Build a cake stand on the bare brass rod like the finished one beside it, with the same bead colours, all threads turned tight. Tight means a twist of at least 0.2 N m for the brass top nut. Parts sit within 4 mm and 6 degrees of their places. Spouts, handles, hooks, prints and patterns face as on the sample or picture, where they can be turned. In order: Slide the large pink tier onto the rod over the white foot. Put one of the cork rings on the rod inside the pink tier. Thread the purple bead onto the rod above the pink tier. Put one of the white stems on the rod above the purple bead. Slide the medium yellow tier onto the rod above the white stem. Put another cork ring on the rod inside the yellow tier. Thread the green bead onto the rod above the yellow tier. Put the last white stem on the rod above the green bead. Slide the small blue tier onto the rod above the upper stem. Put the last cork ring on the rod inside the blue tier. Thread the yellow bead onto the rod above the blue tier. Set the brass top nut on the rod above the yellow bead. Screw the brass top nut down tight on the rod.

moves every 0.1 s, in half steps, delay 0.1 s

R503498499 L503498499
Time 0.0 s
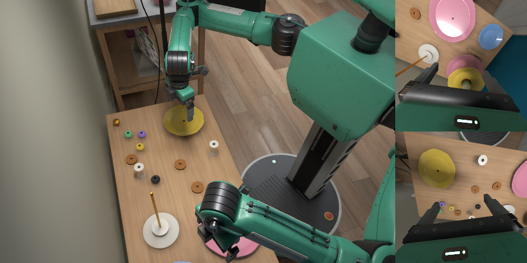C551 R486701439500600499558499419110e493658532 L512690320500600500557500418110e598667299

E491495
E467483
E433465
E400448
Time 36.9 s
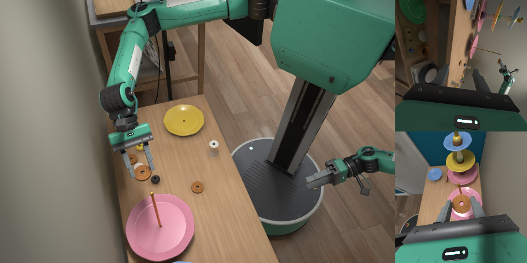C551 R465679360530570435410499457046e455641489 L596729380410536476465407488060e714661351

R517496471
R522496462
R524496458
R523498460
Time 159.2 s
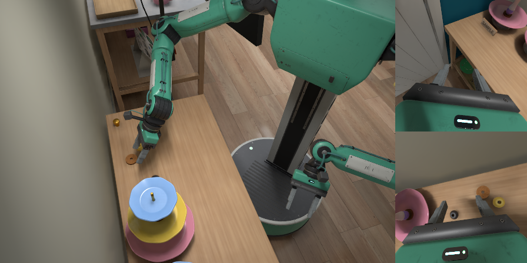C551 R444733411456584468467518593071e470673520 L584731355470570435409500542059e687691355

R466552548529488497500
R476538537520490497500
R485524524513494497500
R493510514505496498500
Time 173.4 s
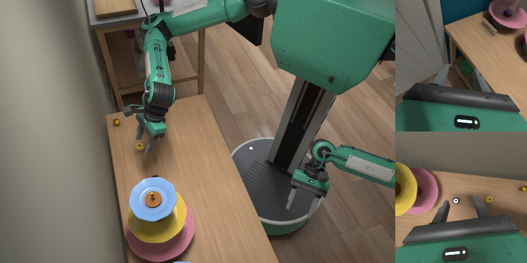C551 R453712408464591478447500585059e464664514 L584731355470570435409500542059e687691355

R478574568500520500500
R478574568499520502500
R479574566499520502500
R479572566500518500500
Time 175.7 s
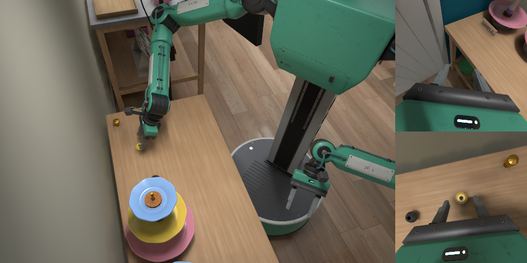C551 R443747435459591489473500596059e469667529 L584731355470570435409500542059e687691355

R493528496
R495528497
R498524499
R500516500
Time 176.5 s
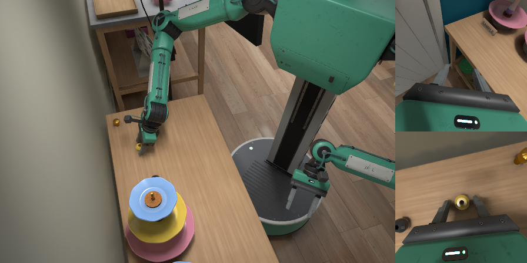C551 R441756434459591489474500596059e470671526 L584731355470570435409500542059e687691355

R502498501500500500460
R503498499499500502460
R503498499499500502490
R502498501500500500490
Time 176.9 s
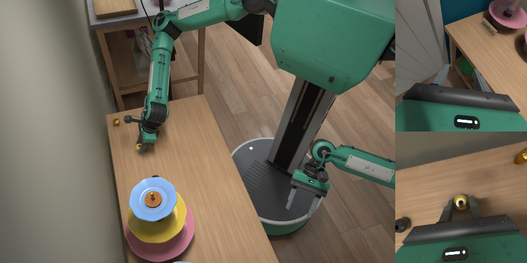C551 R441756434459591489474500596037e470671526 L584731355470570435409500542059e687691355

R502498501500500500490
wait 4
R502492501
R502484501
R502472501
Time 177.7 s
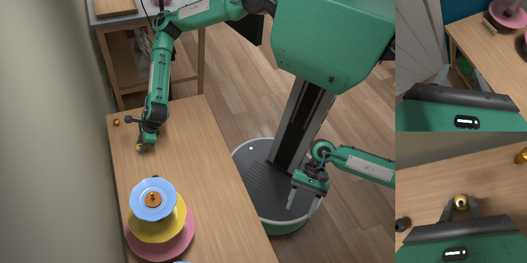C551 R441755434459591489474500596037e470670527 L584731355470570435409500542059e687691355

R502464501
R505450496
R506438488500498500500
R512432477500496500500
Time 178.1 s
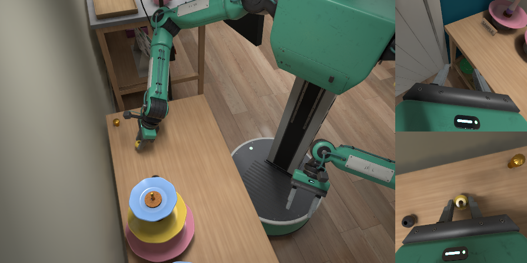C551 R441746433459590488473500596037e469666528 L584731355470570435409500542059e687691355

R519430467500494500500
R526426455500492500500
R531424444500490500500
R534422439500488500500
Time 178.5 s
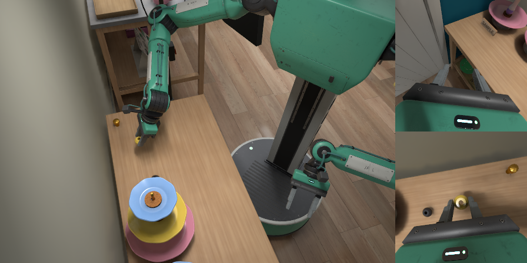C551 R445733426460590487469500595037e467664525 L584731355470570435409500542059e687691355

R536422435500488500500
R534422434500488500500
R534422434500488500500
R536424435500486500500
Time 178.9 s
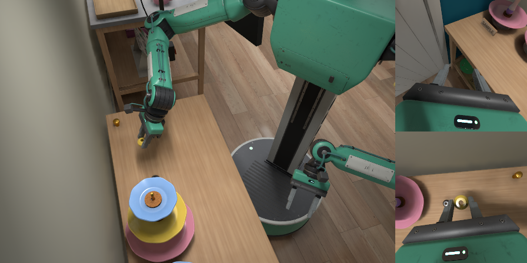C551 R453714411461591483459500591037e464665511 L584731355470570435409500542059e687691355

R536426435500486500500
R538430432500488500500
R539434428500486500500
R541444425500484500500
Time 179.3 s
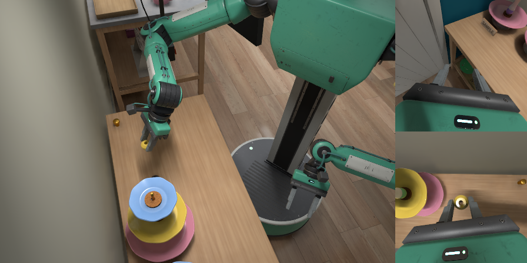C551 R461698396463591479450500587037e462664495 L584731355470570435409500542059e687691355

R544452419500484500500
R546456416500484500500
R547460414499484502500
R546462416497484501500
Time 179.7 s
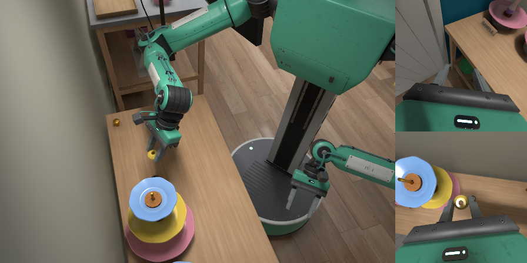C551 R469689380466591476441500581037e463663480 L584731355470570435409500542059e687691355

R544464419498484499500
R538468432500486500500
R529476448499488502500
R520482465
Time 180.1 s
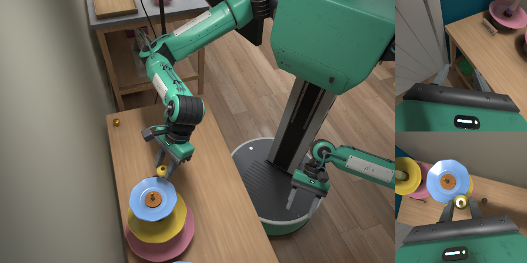C551 R479681361469591471431500573037e468660460 L584731355470570435409500542059e687691355

R513488480498496499500
R506494492
R502496501500498500500
R501498503
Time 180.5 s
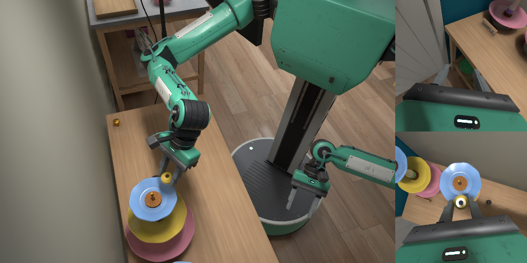C551 R481680357470591470429500571037e469659457 L584731355470570435409500542059e687691355

hold
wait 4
R500498504
hold
R498498504
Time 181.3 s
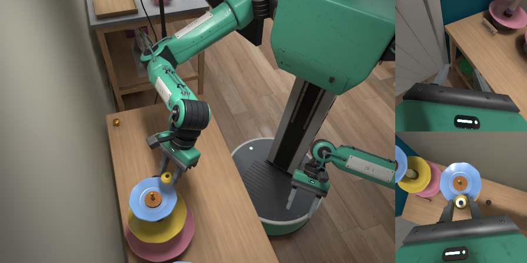C551 R481680357470591470429500570037e469659457 L584731355470570435409500542059e687691355

hold
R501498503
R502498501
R496498498
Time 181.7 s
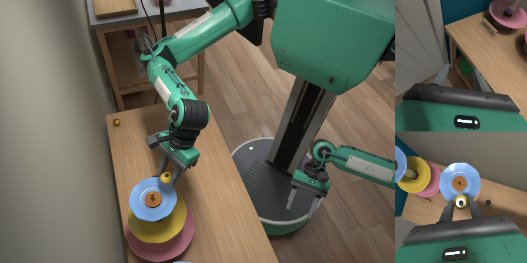C551 R481680357470591470429500570037e469659457 L584731355470570435409500542059e687691355

R490496493
R480494483
R473494475
R468494470
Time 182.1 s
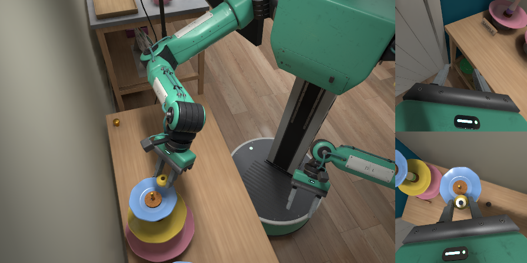C551 R477679353470591470429500570037e469657455 L584731355470570435409500542059e687691355

R468496470
R475502478
R485506485
R492508494
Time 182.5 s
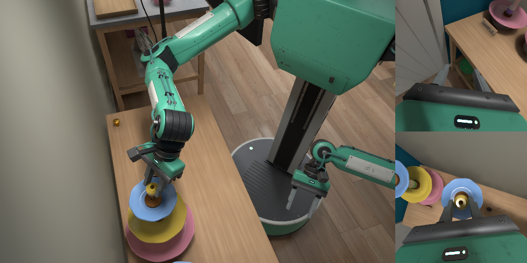C551 R471680347470591470429500570037e470656452 L584731355470570435409500542059e687691355

R498508499
R501508503
R501504503
hold
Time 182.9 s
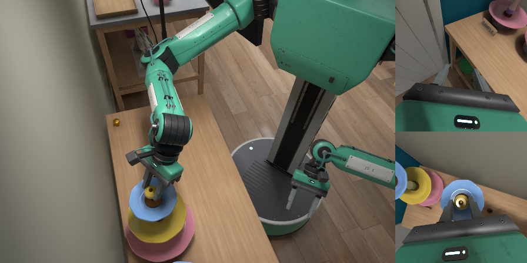C551 R471682347470591470429500570037e470657452 L584731355470570435409500542059e687691355

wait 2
R501500503
R501502503
R501504503
R501506503
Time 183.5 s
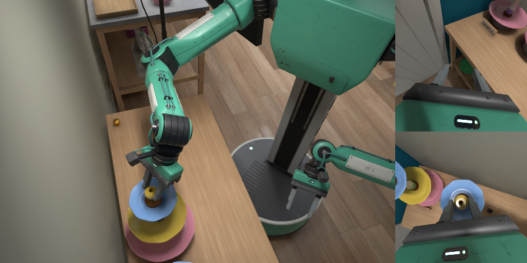C551 R471682347470591470429500570037e470657452 L584731355470570435409500542059e687691355

R501506503
R501506503
R501506503
R501508503
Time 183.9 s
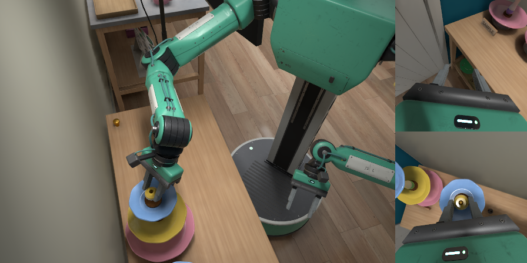C551 R471684347470591470429500570037e471658452 L584731355470570435409500542059e687691355

R502506501
R502504501
hold
hold
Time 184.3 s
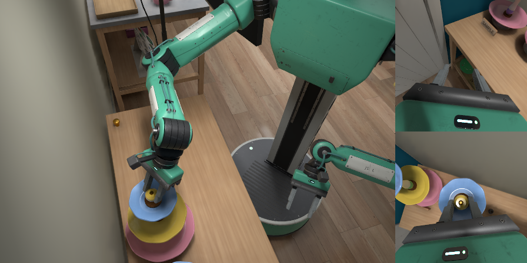C551 R471686347470591470429500570037e471658453 L584731355470570435409500542059e687691355

hold
R501500503
R501504503
R501510503
R501512503
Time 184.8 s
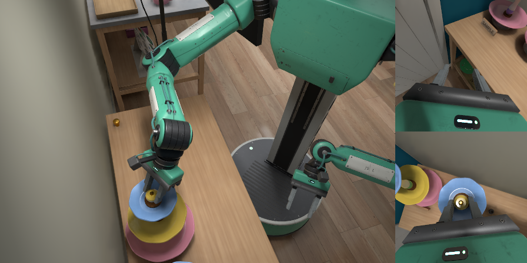C551 R471687347470591470429500570037e471659453 L584731355470570435409500542059e687691355

R501512503
R501510503
R501506503
R501504503
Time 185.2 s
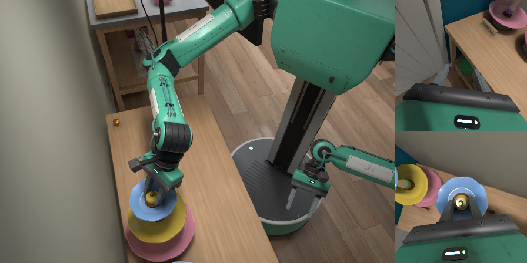C551 R471689347470591470429500570037e471660453 L584731355470570435409500542059e687691355

R501506503
hold
hold
R499498502500500500500
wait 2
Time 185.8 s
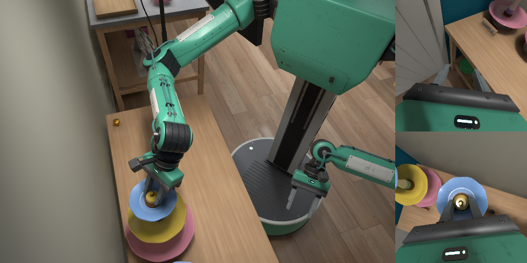C551 R471689347470590470429500570037e471660453 L584731355470570435409500542059e687691355

hold
R501498503500500500514
hold
hold
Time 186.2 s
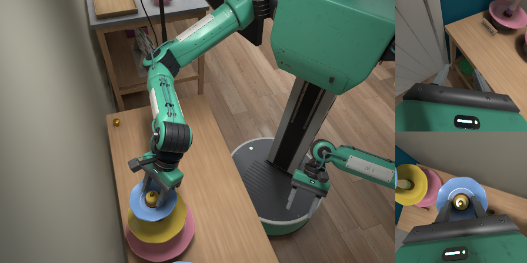C551 R471689347470591470429500570051e471660453 L584731355470570435409500542059e687691355

R503498504
R506494505
R509486509
R510472512
R512462515
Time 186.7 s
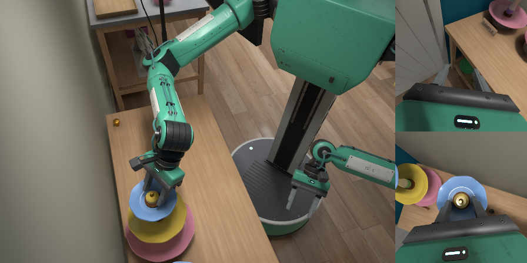C551 R472688348470591470429500570051e471660453 L584731355470570435409500542059e687691355

R514456516
R512456515
R513462514
R511472510
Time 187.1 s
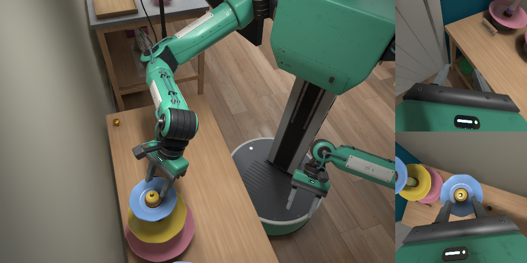C551 R474680351470590470429500570051e469657454 L584731355470570435409500542059e687691355

R507480508
hold
hold
R501498503
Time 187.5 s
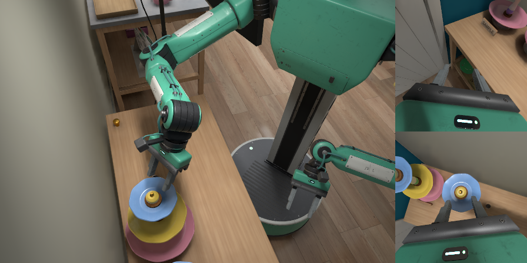C551 R476676352470591470429500570051e469655454 L584731355470570435409500542059e687691355

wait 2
R501492503 L501494503
R501482503e502486496 L501482503e498484499
R502468501e502470496 L502470501e498468499
R502458501e502460496 L502458501e498460499
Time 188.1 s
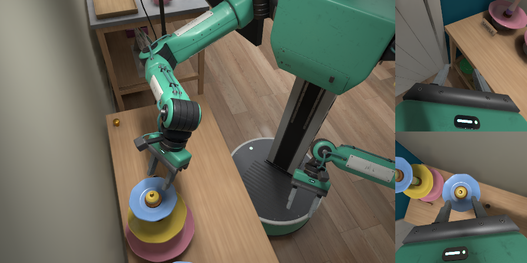C551 R476674352470591470429500570051e469654454 L584730355470570435409500542059e687690355

R501448503e501456494 L501448503e496460498
R501452503e502458496 L499452502e496460498
R501456503e502458496 L499456502e496458498
R501458503e501460498 L501458503e498458499
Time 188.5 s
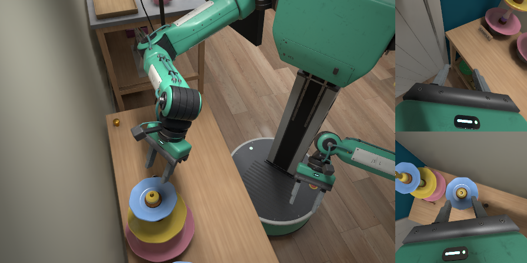C551 R476664352470590470429500570051e469645453 L584719355470570435409500542059e687681355

R501456503e501458498 L501458503e498458499
R501458503e501460498 L501460503e498460499
R501460503e502460496 L502460501e498460499
R501458503e502460496 L502458501e498460499
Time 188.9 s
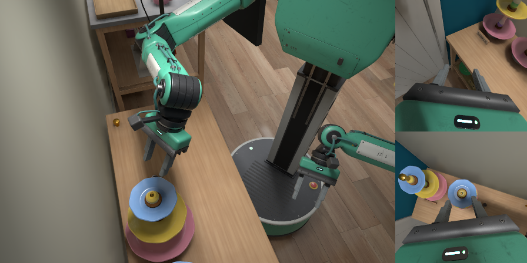C551 R476655352470591470429500570051e469635453 L584711355470570435409500542059e687672355

R501458503e502460496 L501456503e498460499
R501460503e502460496 L499460502e498460499
R501460503e502460496 L499460502e498460499
R501464503e501462498 L501464503e499460502
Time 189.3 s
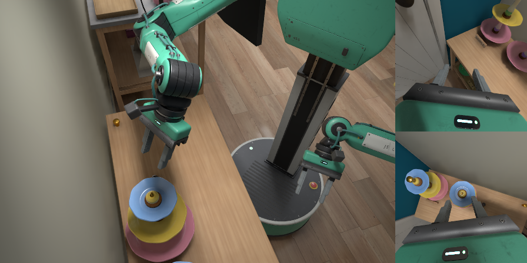C551 R476646352470591470429500570051e469627453 L584702355470570435409500542059e687663355

R501474503e503468499 L501474503e499464502
R501488503 L501488503
R501496503
hold
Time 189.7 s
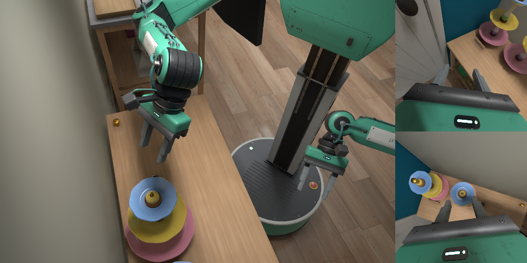C551 R476641352470591470429500570051e469620454 L584696355470570435409500542059e687656355

hold
hold
hold
Re490474502
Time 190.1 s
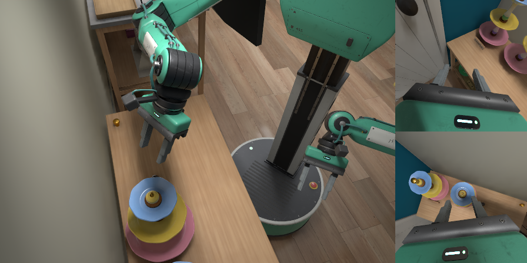C551 R476641352470591470429500570051e469621454 L584696355470570435409500542059e687656355

Re478446507
R498496504e476432508
R497498505e479430505
Re484432505
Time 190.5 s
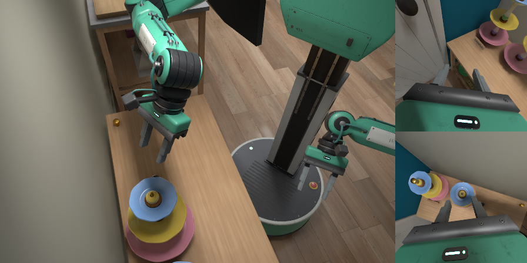C551 R476641352470590470429500570051e464607456 L584696355470570435409500542059e687656355

R498496504e488432501
R498496504500502500500e492428498
Re495430497
Re498438499 Le498498499
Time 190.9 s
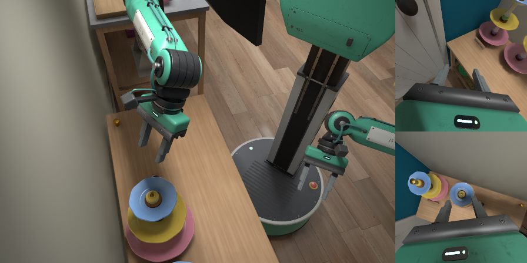C551 R476641352469590470429499571051e462596457 L584696355470570435409500542059e687656355

R500496504
hold
hold
hold
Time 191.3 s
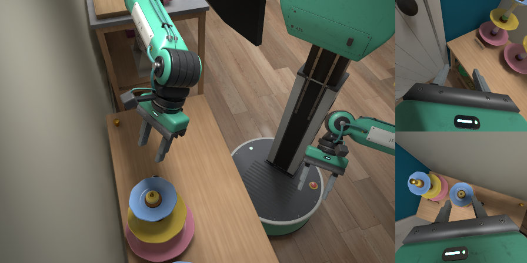C551 R476641352470591470429499571051e461587457 L584696355470570435409500542059e687656355

R502498501
R501500503499502497505 L502498501
R497504510497506496500
R494512520496512495500
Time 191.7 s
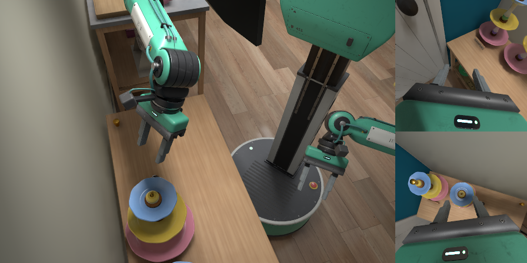C551 R476641352470591470430501571056e461588457 L584696355470570435409500542059e687656355

R489522530496522491500e492510520
R482532543493532487500
R476544555490544484500
R471552564488552480500
